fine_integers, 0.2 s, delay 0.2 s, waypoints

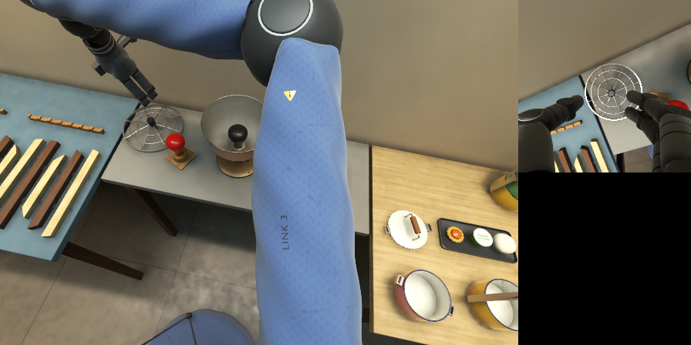R 796 317 195, 26 5 -96, -43 -88 -17, 69, tips 0 -46 176, 15 45 178, -15 46 178. Base. Camera 289 -118 779, 47 4 -88, 19 -98 6
79587,31745,19516,-29190,7059,-3723,6927,0,-4633,17635,1517,4525,17795,-1517,4565,17781,0,0,0

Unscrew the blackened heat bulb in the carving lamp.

78796,26518,24880,-23788,18019,-2069,7025,0,-4713,17620,1517,4575,17770,-1517,4605,17765,-74,-16,-1
